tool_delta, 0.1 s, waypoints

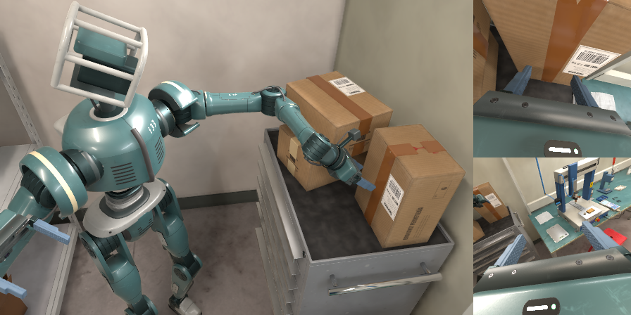R -365 583 379, 90 34 -28, -28 -4 -96, 110. L 367 732 761, 77 63 11, 15 -1 -99, 77. Camera 938, -1 65 76, 100 1 0

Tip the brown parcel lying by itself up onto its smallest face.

R500500500 L481499571
